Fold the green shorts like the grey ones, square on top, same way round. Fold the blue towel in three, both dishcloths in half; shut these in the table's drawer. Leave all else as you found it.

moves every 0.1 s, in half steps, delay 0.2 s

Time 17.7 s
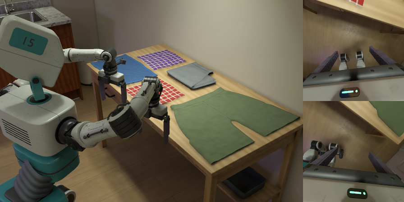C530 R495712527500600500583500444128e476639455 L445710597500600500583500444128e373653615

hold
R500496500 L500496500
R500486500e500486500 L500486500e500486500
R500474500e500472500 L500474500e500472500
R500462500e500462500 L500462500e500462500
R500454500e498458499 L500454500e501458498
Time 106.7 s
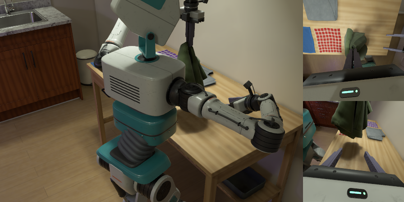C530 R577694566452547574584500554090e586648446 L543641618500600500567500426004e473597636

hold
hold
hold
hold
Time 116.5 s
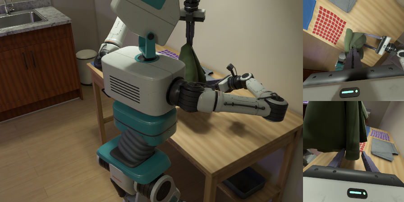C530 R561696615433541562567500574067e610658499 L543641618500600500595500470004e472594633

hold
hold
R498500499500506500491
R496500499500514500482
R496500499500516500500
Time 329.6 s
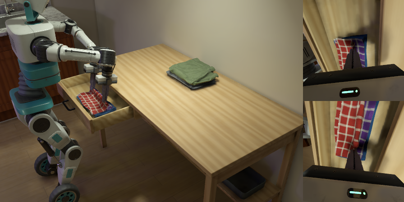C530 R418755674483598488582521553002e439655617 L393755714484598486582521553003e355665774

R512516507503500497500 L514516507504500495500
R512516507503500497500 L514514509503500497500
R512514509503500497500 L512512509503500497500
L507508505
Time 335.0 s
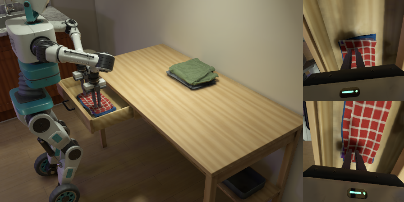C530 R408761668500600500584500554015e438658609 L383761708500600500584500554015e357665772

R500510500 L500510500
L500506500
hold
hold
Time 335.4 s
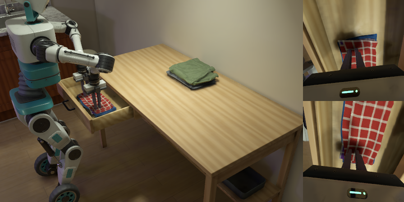C530 R408763668500600500584500554015e438659609 L383763708500600500584500554015e357666772

hold
R500502500 L498500499
R501502498 L499502497
R499502496 L498502495
R499500496 L496500492
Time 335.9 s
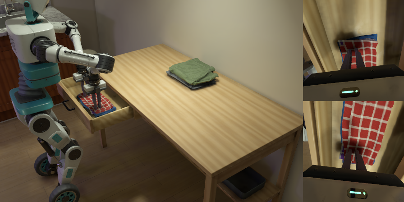C530 R408763668500600500584500554015e438659609 L383763708500600500584500554015e357666771

R498500495 L496500492
R498500493 L496500492
R498500493 L496500494
R498500495 L496500494
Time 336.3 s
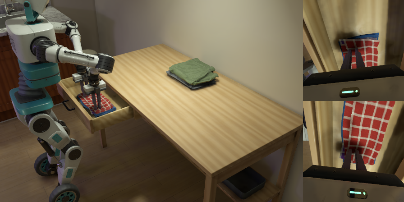C530 R407763667500600500584500554015e438659608 L382764706500600500584500554015e357666771

R499500497 L498500495
hold
hold
hold
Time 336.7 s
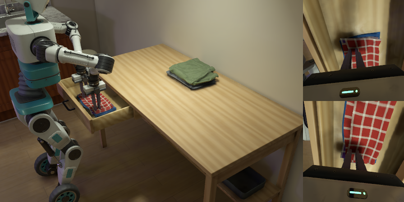C530 R407763666500600500584500554015e437659607 L382763705500600500584500554015e358667770

L499492497500500500506
L498484495500500500514
L498488493
L497496490500500500521
L498500489
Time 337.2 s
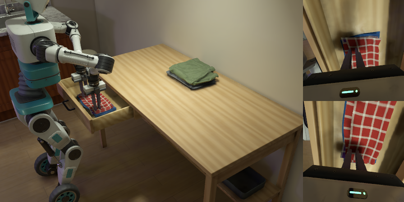C530 R407763666500600500584500554015e437659607 L381761704500600500584500554018e358666770

L497502490
R500502500 L498508495
R500504500 L499512497
R501504498 L500512500
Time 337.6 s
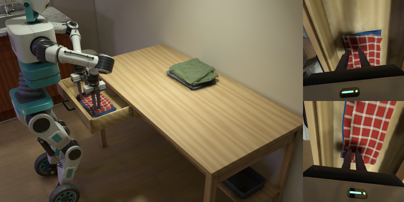C530 R407763666500600500584500554015e437659607 L381762702500600500584500554036e359666769

R501504498 L500508500
R500504500 L500508500
L500506500
R500502500 L500504500
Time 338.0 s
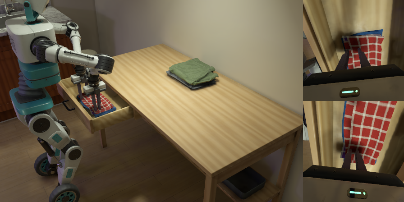C530 R407764666500600500584500554015e437660607 L381764702500600500584500554036e359668768

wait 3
L500502500
hold
L500502500
hold
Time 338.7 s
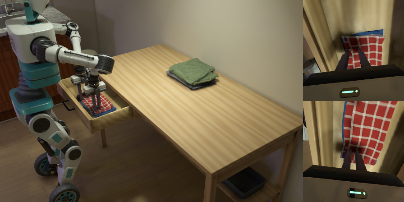C530 R407764666500600500584500554015e437660608 L381765702500600500584500554036e359668768

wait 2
L500500500500500500496
L498500499
L497502497500500500490
L495502496
hold
L496500499
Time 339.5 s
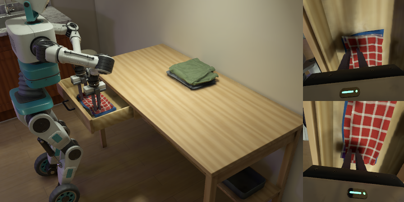C530 R407764666500600500584500554015e437660608 L380765702500600500584500554026e359668768

hold
hold
hold
R500496500 L500496500
R500492500 L500492500
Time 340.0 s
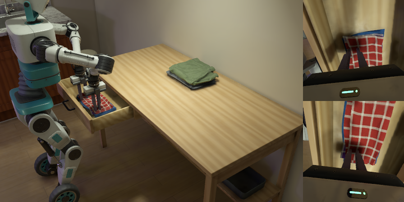C530 R407764666500600500584500554015e437660608 L380765701500600500584499554026e359669768

R500490500 L500490500
R500486500 L500486500
R500476500 L500476500
R500464500 L499466502
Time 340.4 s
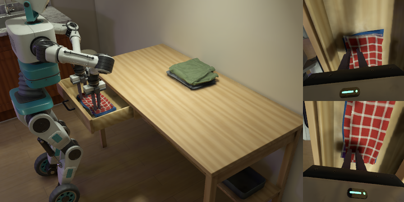C530 R407763666500600500584500554015e437659607 L380763701500600500584500554026e359668768

R500460500 L499460502
R501458503501500498504 L501458504500500500504
R506454506502500494500 L502450511501500498500
R512446513505500491508e501466496 L506440519501500496507
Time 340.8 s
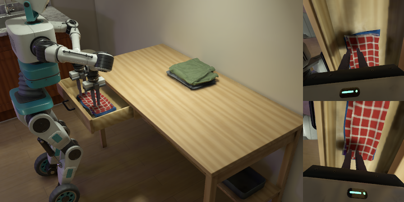C530 R407755666500600500584500554015e437656605 L379755702500600500584500554026e359664769

R513442516506500489500 L506436524504500495500
R513442516507500488510 L506436524504500495503
R515442516507500488500 L506436524504500495500
R515442516508500490504 L506436524504500495503e490450516
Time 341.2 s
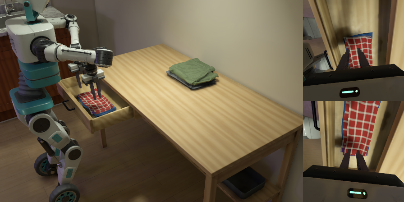C530 R410743669507600504584492554026e438649604 L381742706504600502584496554036e357656774

R513442516508500490500 L508436524504500495500
R512446515506500489500 L507440522504500495500
R507466509503500492500 L504462512503500497500
hold
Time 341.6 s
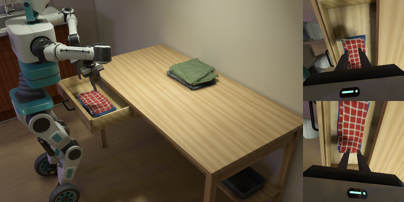C530 R413730672515598510583482553030e437643602 L382728711508600504584491554039e355646778

hold
L500502500
hold
hold
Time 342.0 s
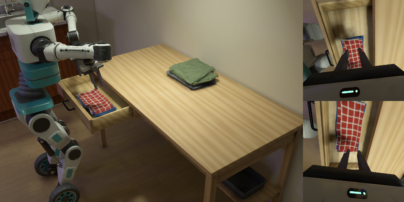C530 R413727673517598511582479553030e437641602 L382725712509599505584490554039e354643778

B497500500
B488500500
B476500500
B464500500
R498498499 B454500500
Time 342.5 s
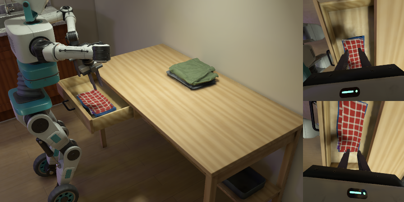C530 R411728671517598511582480553030e435641601 L380725711509599505584490554039e352643777

B445500501
B440500501
B437500500
B436500500
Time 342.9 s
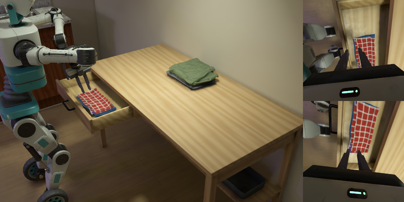C530 R393728660517598511582480553030e419641591 L362725699509599505584490554039e336643767

B438500501
B444500501
B451500500
B460500500
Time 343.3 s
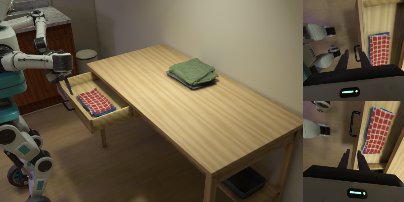C530 R369727645518598511582479553030e396641577 L338725685509599506583489554039e312643753

B471500500
B483500500
hold
hold
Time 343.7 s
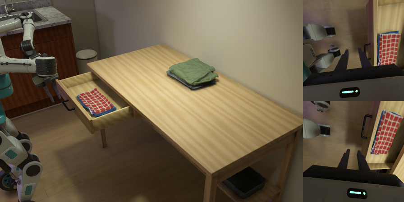C530 R356727637518598511582479553030e381641567 L324725676509599506583489554039e297643743

R501522526507500488500 L490484533500500500506 B500500500
R499540551515500476500 L477466562501500498513
R493544561519500471500 L471460575
R497544561519500471500 L473460575503500499519
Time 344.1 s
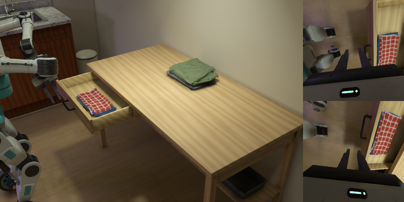C530 R356731640523596514581473552030e380643569 L323723680509599506583489554039e293642744

R497544561519500471500 L475460576
R495542560519500471500 L473460573503500499506
R495542560519500471500 L473462573
R497540556518500473500e471564579 L474462571503500499507
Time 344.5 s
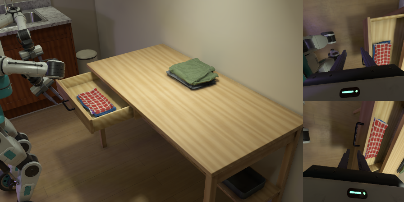C530 R354740653543586527572449547030e381656588 L317714697511599507583487554064e275637756

R496532539513500481500 L483464560
R499522521508498490500 L492464546503500499506
R504520512504498495500 L497466537
R502520511501500496500 L497466537503500499507e460486505
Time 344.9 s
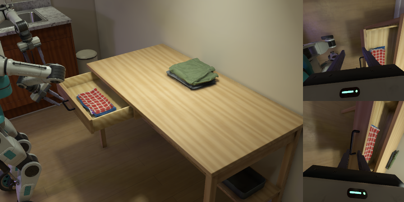C530 R353748663557574536562432539030e376669604 L312706711512599507583486554077e256634762

R502520511501500496500 L496466539e461484503
R502520511 L496466539501500498506e461494503
R502520511503500497500 L497466537501500498500e465500502
R503520510503500497500 L498470535503500499500e472496501
